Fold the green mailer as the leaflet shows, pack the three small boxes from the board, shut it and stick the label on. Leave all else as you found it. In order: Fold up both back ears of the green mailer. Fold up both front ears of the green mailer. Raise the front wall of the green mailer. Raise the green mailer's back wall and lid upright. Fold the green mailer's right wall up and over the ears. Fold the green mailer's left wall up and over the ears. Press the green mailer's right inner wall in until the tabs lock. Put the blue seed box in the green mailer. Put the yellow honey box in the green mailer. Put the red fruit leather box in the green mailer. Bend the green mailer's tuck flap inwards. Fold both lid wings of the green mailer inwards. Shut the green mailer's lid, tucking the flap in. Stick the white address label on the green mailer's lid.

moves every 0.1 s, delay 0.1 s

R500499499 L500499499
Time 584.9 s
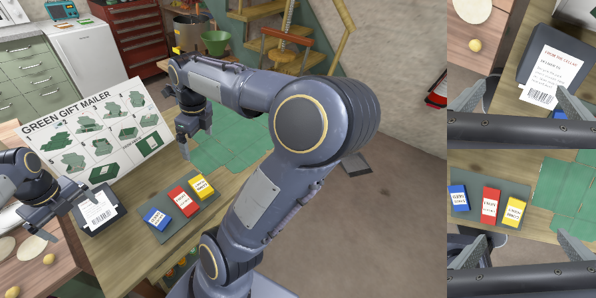C547 R480607358500600500548500588110e526534296 L397633312500600500547500588110e420550240 E438547

R500497499 L500497499
R500491499e500492500 L500491499e500492500
R501482498e500483500 L501483499e500483500
R501475498e500477500 L501475499e500477500
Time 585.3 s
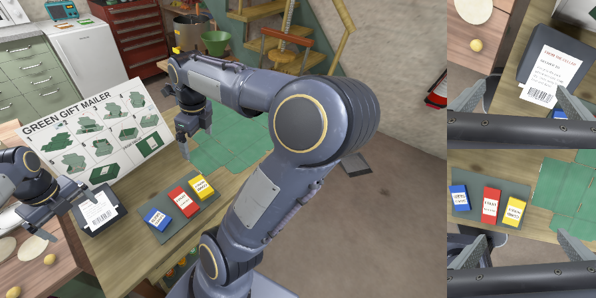C547 R480607358500600500548500588110e526536296 L397632312500600500548500588110e420551240 E438547

R501472498e500478500 L501471498e501477499
R500473499e500479500 L500473499e501478499
R500477499e500479500 L500478499e500479500
R500479499e500478501 L500480499e499479501
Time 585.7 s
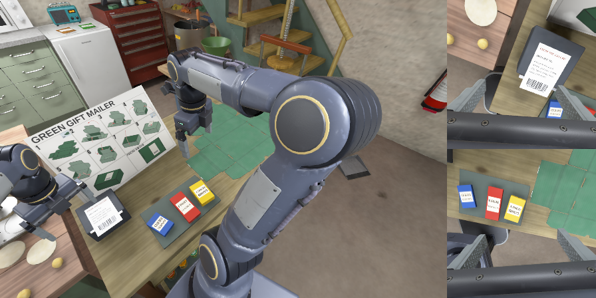C546 R480605358500600500548500588110e527536296 L397630312500600500548500588110e421551240 E438547

R501478499e500478500 L500478498e499478500
R501477498e500477500 L501477498e500477500
R501479498e500477500 L501479498e500478500
R500484498e499478501 L501484499e499479502
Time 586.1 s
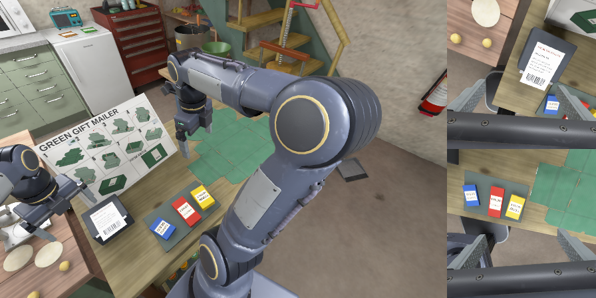C546 R480605358500600500548500588110e527536296 L397631312500600500547500588110e421551240 E438547

R500491499e499485501 L500491499e499487501
hold
hold
hold
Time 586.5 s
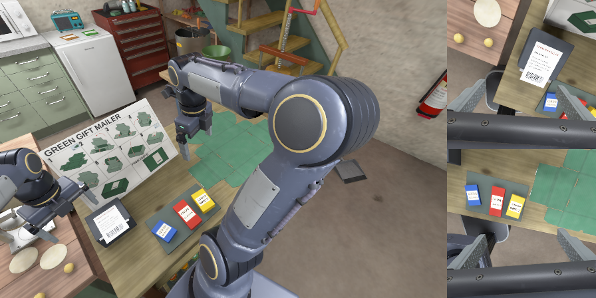C546 R480608358500600500548500588110e526534296 L397633312500600500547500588110e420550241 E438547

hold
hold
B499497499
B498491497
B497484494
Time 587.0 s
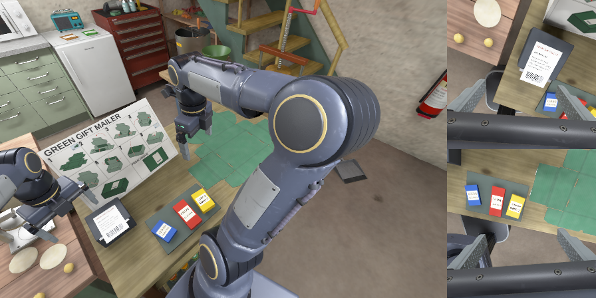C546 R480607358500600500548500588110e527534297 L397633312500600500548500588110e421550241 E438547

B496476491
B494469488
B492461485
B491455483
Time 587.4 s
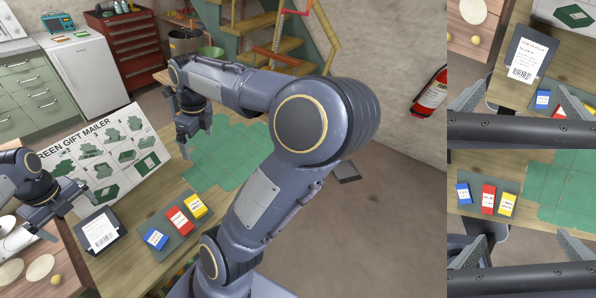C546 R480607358500600500548500588110e527534297 L397633312500600500548500588110e421550241 E438547

B490450481
B488444478
B487440477
B486435475
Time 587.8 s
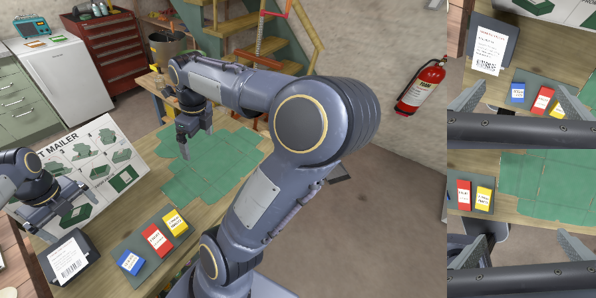C546 R480607358500600500548500588110e527534296 L397633312500600500548500588110e421550241 E438547

B486432474
B485428472
B485427472
B484425471
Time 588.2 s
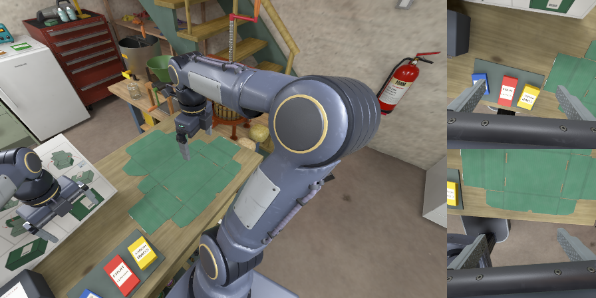C547 R480607358500600500548500588110e527534296 L397633312500600500548500588110e421550240 E438547

B484426472
B484426472
B485428472
B486430473
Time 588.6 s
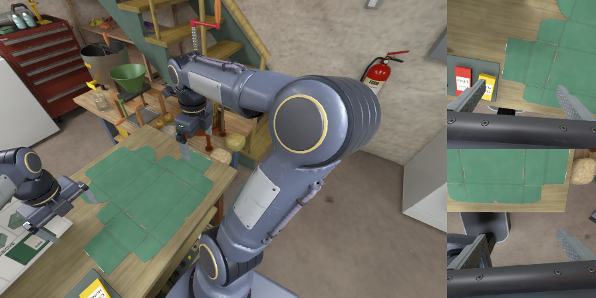C547 R480607358500600500548500588110e526534296 L397633312500600500548500588110e420550240 E438547

B486432474
B486436475
B487440477
B489446479
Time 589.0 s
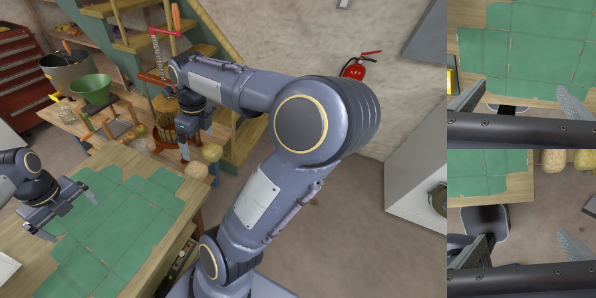C547 R480607358500600500548500588110e526534296 L397633311500600500547500588110e420550240 E438547

B490451481
B491456483
B492462486
B494470489
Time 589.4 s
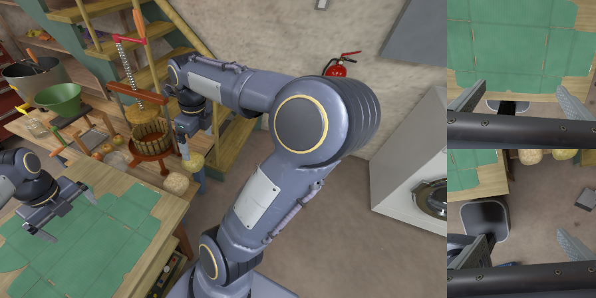C547 R480607358500600500548500588110e526534296 L397633311500600500547500588110e420550240 E438547

B496477491
B497485494
B499493497
hold
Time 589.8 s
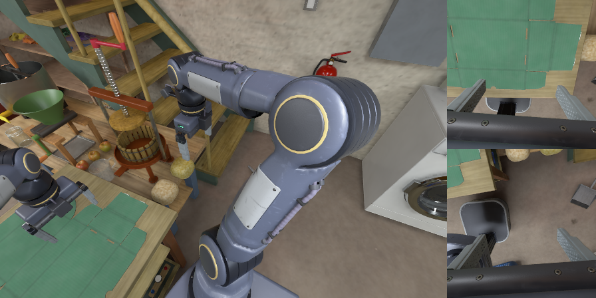C547 R479607358500600500548500588110e526534296 L396633311500600500547500588110e420550240 E438547

hold
hold
hold
hold
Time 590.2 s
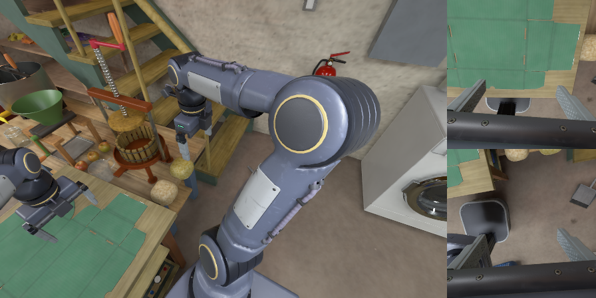C546 R480607358500600500548500588110e527534296 L397633311500600500547500588110e420550240 E438547

hold
hold
E503500
E519500
E546500
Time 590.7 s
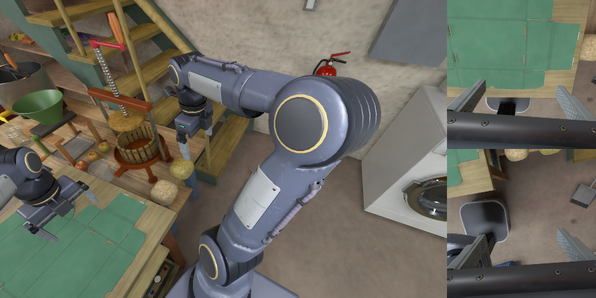C547 R480607358500600500548500588110e527534296 L397633312500600500548500588110e420550241 E438547

E580500
E612500
E638500
E652500
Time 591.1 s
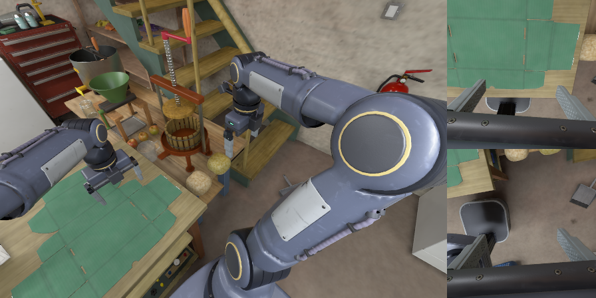C547 R522607357500600500574500567110e546534284 L428633340500600500574500568110e427550265 E457547

E658500
E651500
E632500
E605500
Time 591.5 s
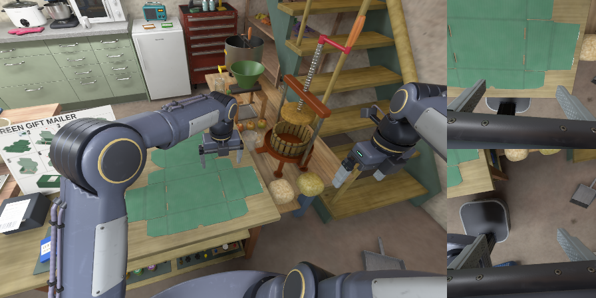C546 R592607318500600500599500510110e567534245 L507633361500600500599500510110e461550301 E494547

E569500
hold
hold
hold
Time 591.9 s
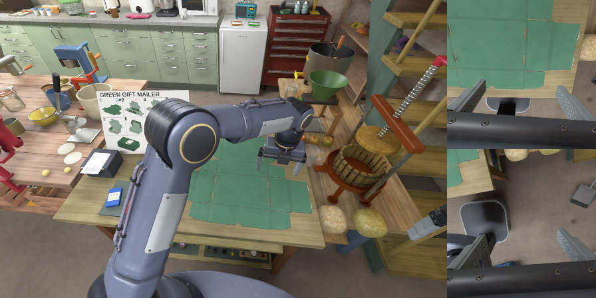C546 R613607287500600500598500480110e568534224 L544633352500600500598500481110e483550309 E511547

hold
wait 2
R498501502500500500460 L497500500500500500460
R492511517500500500460 L485506508500500500460
R486522533500499500460 L473513517500499500460
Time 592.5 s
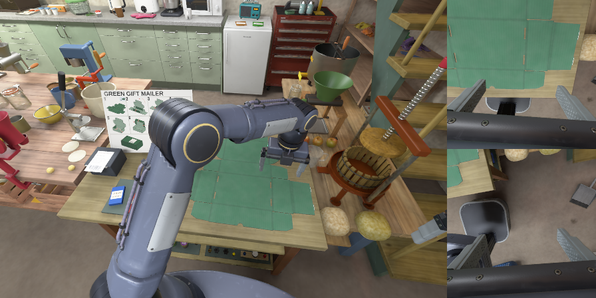C546 R614607286500600500598500479110e568534224 L545633352500600500598500479110e484550309 E511547

R481528543 L465518522
R481528545500499500460 L464518522500499500460
R482528543501500500460 L464517521500499500460
R482528544501499500460 L464517522500499500460
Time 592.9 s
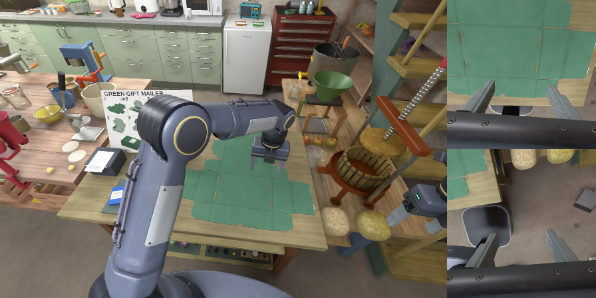C546 R608618301500600499598500480068e577535234 L534639360500600500598500481075e478551313 E511547

R482528543501499499460 L465517522501500500460
R482528544501499499461 L465518522501500500460
R482528543 L465517521500499500469
R482527543 L465517521
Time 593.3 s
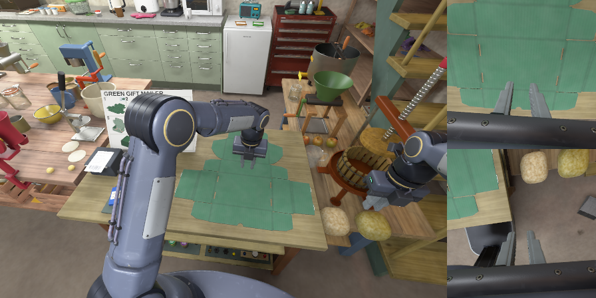C547 R601630320500600500598500481010e587538250 L519647369500600500598500481017e472552317 E511547

R482528543500499500500 L465517521500499500500
R483528544 L465518521
R483528543 L466517521
R482528543501499500500 L466517522500499500500
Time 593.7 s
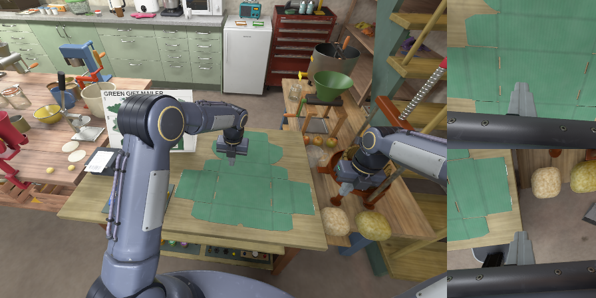C547 R594642338500600499598500482000e592546269 L505654378500600500598500482000e466556323 E511547

R482528543 L465517522
R483527543 L466517521
R483527543501499500500 L466517521501499500500
R483528543 L465518521
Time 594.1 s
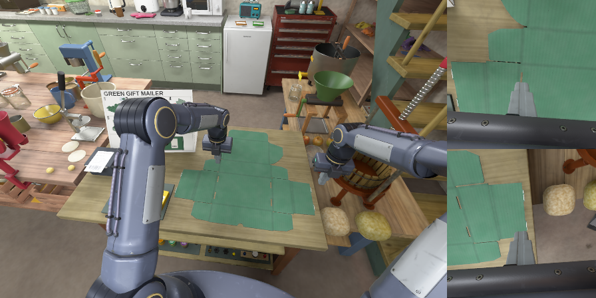C547 R587653356500600499599500483000e592556288 L492661387500600500599500483000e461561328 E511547

R483528543 L465517521
R483529543500499500500 L466518521500499500500
R484530540 L471521518
R487532535 L477524514
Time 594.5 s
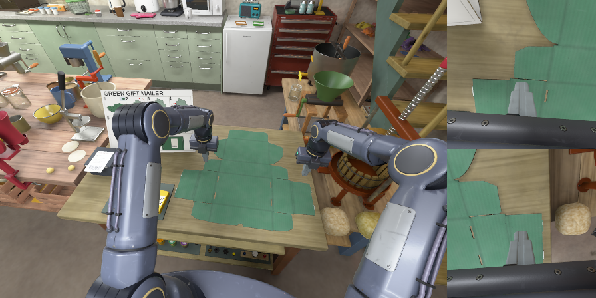C547 R580665374500600499599500484000e587570305 L478669396500600500599500485000e455568334 E511547

R492533522 L488526507
R496534510 L495527502
R499527502e502521508 L499522500
R500517499501500500500 L500515499
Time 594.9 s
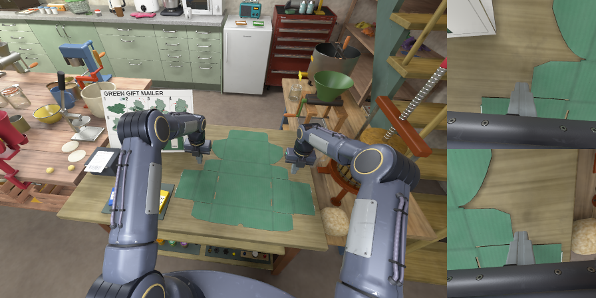C547 R577679384500600499599500485000e583584315 L472680400500600500599500485000e453576338 E511547

R500508499 L500508499
hold
hold
R500502499
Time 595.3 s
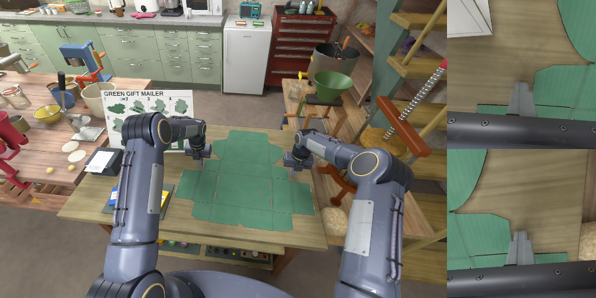C547 R576684385500600500599500485000e584587316 L472684401500600500599500485000e454579340 E511547

R500503499
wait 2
R498502500 L502500499
R495501502 L504500499
R492500503 L506500500
R491499503 L506499500
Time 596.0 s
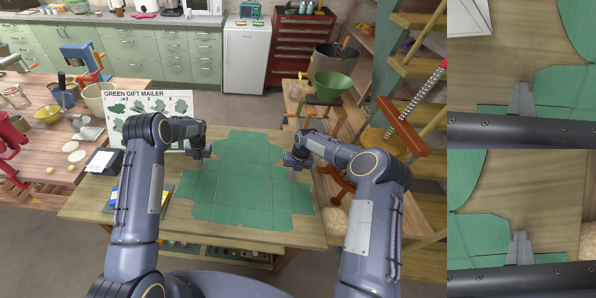C547 R576684385501600500599499485000e583588317 L472684401500600500599500485000e454579340 E511547

R494499501 L505499499
R497498500
R498492499
R497486499
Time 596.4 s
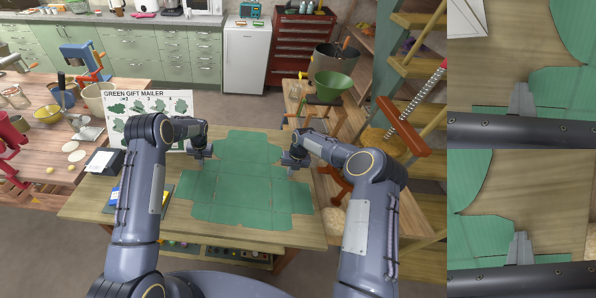C547 R574684386501600500599499485000e582588317 L473684401500600500599500485000e455579340 E511547

R495481499
R493478500
R489476501
R483475502
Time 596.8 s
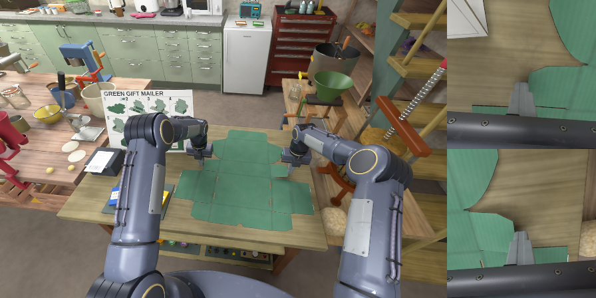C547 R573677386501600500599499485000e581583316 L473684401500600500599500485000e455579340 E511547

R474478502
R465482504
R457492504500499501500
R455502505
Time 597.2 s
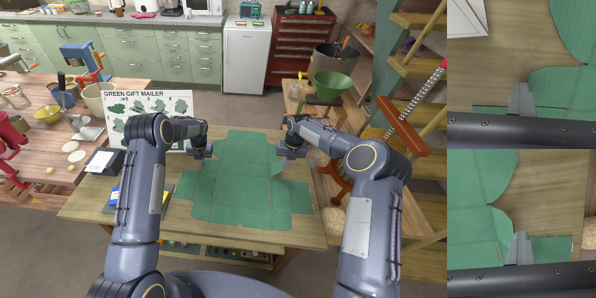C547 R564669388501600500599499485000e576580316 L473684401500600500599500485000e455579340 E511547

R459510504
R462518504
R470527503
R482530502
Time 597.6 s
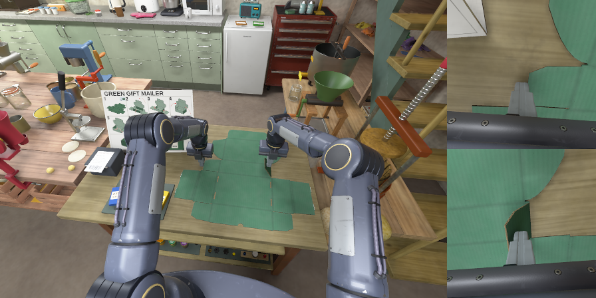C547 R548673390500600500599500486000e567583320 L474684401500600500599500485000e455579340 E511547

R506520498
R527508495
R539501494
R536501494
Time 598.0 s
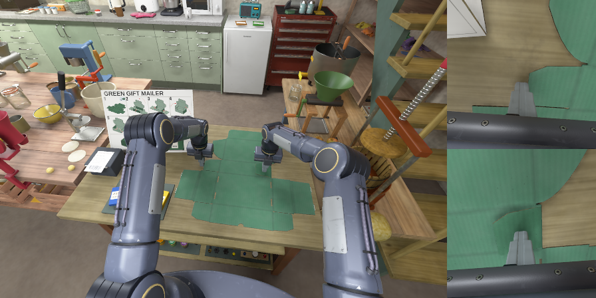C547 R548681390500600500599500485000e567588321 L474684401500600500599500485000e455579340 E511547

R521505496 L501500499
R505507498
R498506498 L501499499
R499502499 L501498499
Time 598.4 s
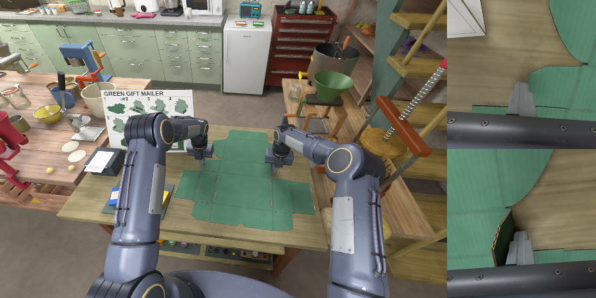C547 R557683388500600500599500486000e572588320 L474684401500600500599500485000e455579340 E511547

L502493499
L502486499
L504481498
L506479498
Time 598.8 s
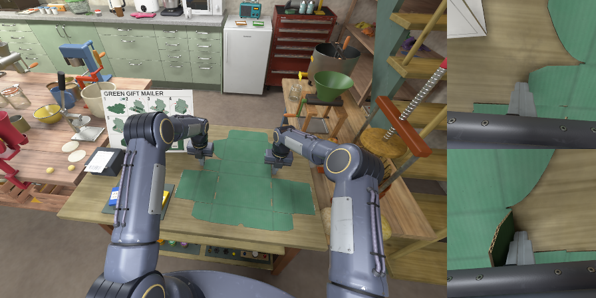C547 R557684388500600500599500486000e572588320 L474682401500600500599500485000e455577339 E511547

L510477498
L516476497
L525478496
L534483494
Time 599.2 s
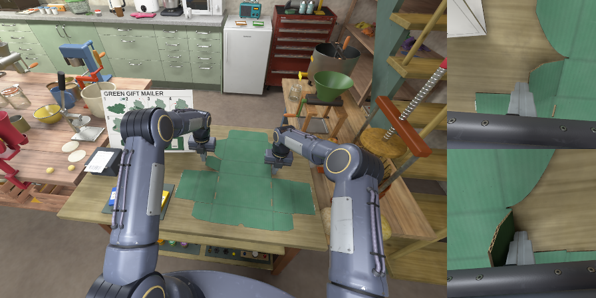C547 R557684388500600500599500486000e572588320 L478673400500600500599500485000e456573337 E511547

L541493493
L543503493
L541511493
L538519493
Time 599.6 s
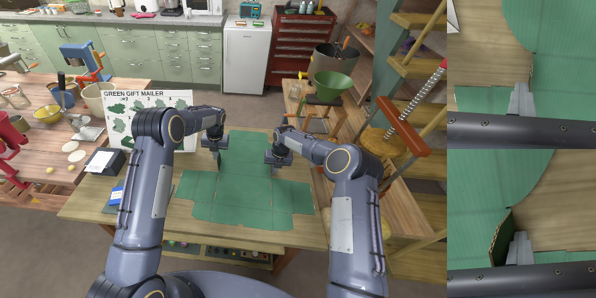C547 R557684388500600500599500486000e571588321 L493669398500600500599500485000e464572335 E511547

L530527495
L518530497
L494520500
L473507503
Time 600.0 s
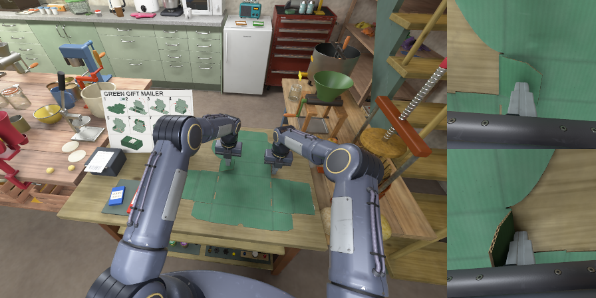C547 R556684388500600500599500486000e571588321 L505679396500600500599500485000e473579337 E511547

L461499504
R501497498 L462498502
R507490493e509494495 L467495494
R513484485 L473491483
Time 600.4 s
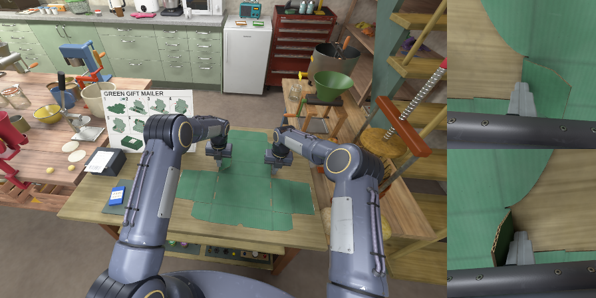C547 R557684388500600500599500486000e572588320 L492681398500600500599500485000e465578338 E511547

R514484471 L478491471
R512490460 L479494463
R511495453 L479497458
R509497453 L480498458
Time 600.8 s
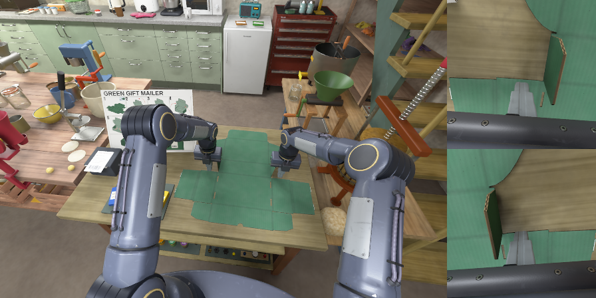C547 R562678378500600500599500486000e579577313 L482678388500600500599500485000e458567333 E511547

R508498453 L480498458
R509498452 L480498458
R508498451 L480498458
R508498452 L480498459
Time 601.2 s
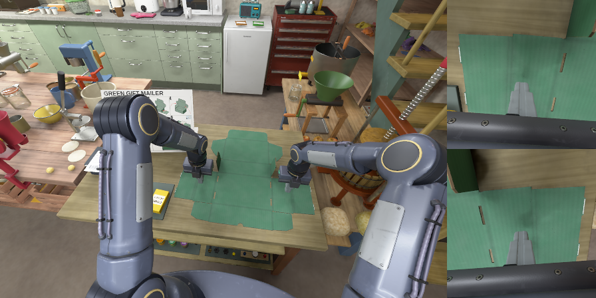C547 R565678359500600500599500486000e584565304 L474678371500600500599500485000e453558326 E511547

R508499453e510483478 L481499459
R507501454 L482501460
R505506459 L485506464
R503510464 L488510469
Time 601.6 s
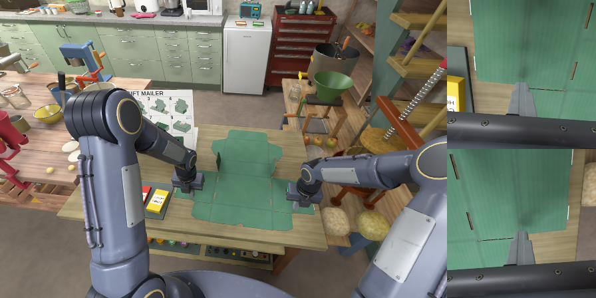C547 R568678340500600500599500486000e587558294 L466678354500600500599500485000e448551319 E511547

R501508478 L493508480
R500502491
hold
L500499499
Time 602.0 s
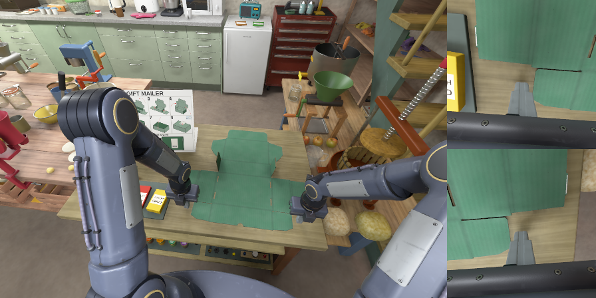C547 R569680330500600500599500486000e587556292 L463681346500600500599500485000e448550318 E511547

hold
L500499499
L500499499
R500500498
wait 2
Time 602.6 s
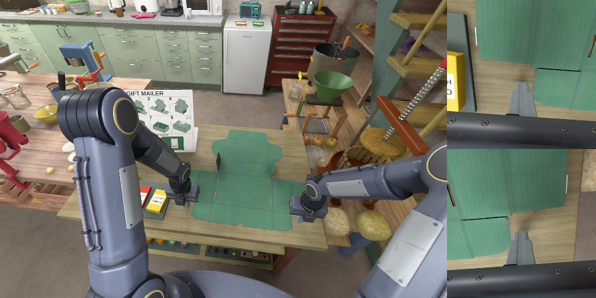C547 R569680330500600500599500486000e587556292 L463680346500600500599500485000e448550318 E511547

hold
R496506501 L502506499500499500500
R493512503 L505512499
R493510502 L507511499
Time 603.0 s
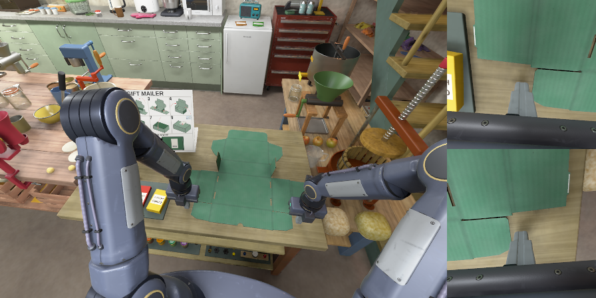C546 R568683331500600500599500486000e586557295 L464683346500600500599500486000e450552320 E511547

R495503501 L507503499
R495499499
R495499499
R496499500
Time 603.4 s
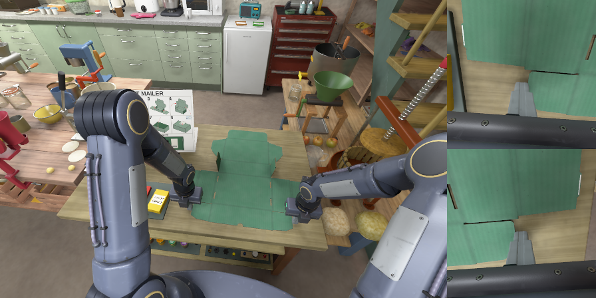C547 R566684331500600500599500485000e585558296 L465684346500600500599500486000e452552321 E511547

hold
R497493500
R496486500
R494481500
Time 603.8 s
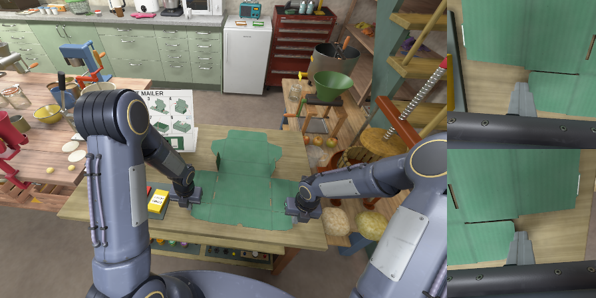C547 R566682331501600500599499485000e584557296 L465684346500600500599500486000e452552320 E511547

R492480500
R488477501
R483475502
R474478503
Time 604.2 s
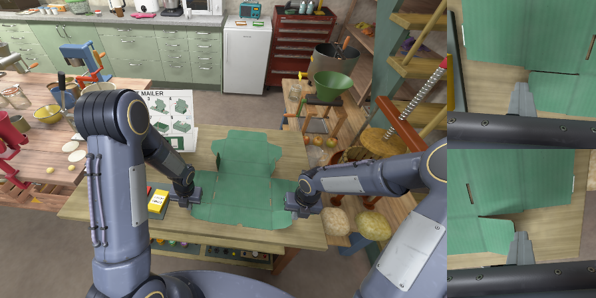C547 R563674332501600500599499485000e584553291 L465684346499600500599501486000e452552320 E511547

R465483504
R458493505501500501500 L502500500
R454505505
R456514505e477511525
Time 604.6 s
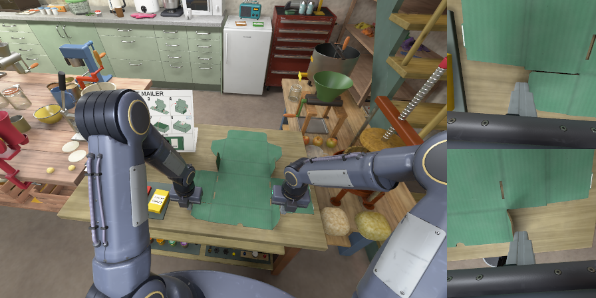C546 R550668334501600500599499485000e578549290 L465684346500600500599500486000e452552321 E511547

R462518505
R470526503
R481529502
R504521498
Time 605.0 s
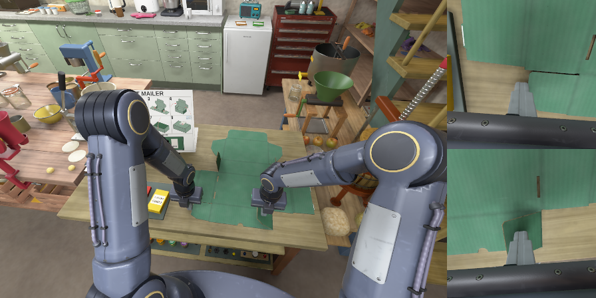C547 R535677336501600500599500485000e568555300 L466684346500600500599500486000e452552321 E511547

R526509495
R538501494
R537501494
R522505496 L501499499
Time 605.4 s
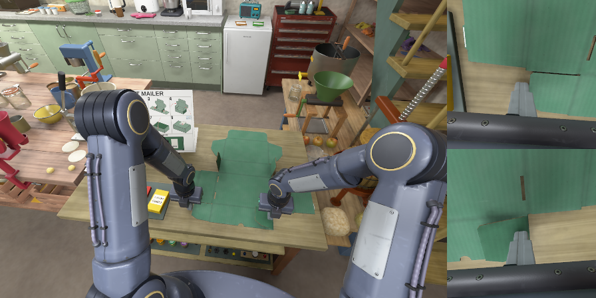C547 R545681334500600500599500485000e571557302 L466684346500600500599500486000e452552321 E511547

R506508498 L502499499
R498506500
L500499499
L501493499
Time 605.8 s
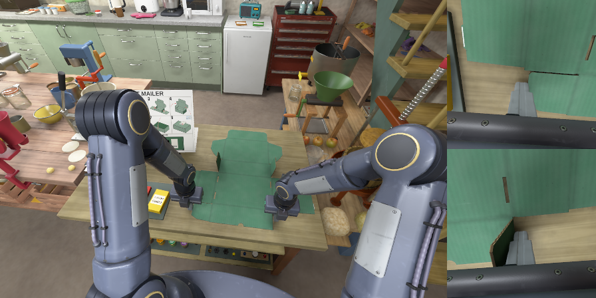C547 R549684334500600500599500485000e574558302 L466684346500600500599500486000e452552321 E511547

L502486499
L504481498
L506480498e492490486
L510478498
